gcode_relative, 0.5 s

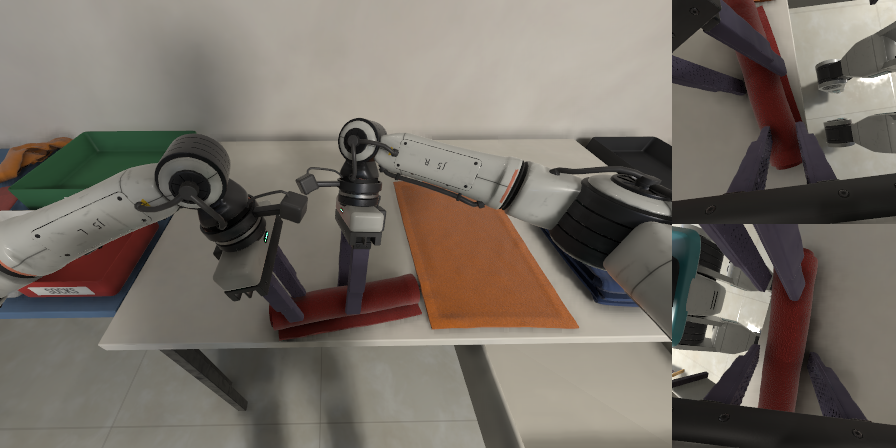R 395 -22 856, -47 7 -88, 88 16 -46, 66. L 366 67 878, -6 -30 -95, -100 -1 6, 34. Base. Head 0 46. Camera 151 0 1284, 70 0 -72, 0 -100 0

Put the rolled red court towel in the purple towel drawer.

T1 G91 G1 X-0.8 Y-0.3 Z-0.7 A0.0 B0.0 C0.0 S57.4
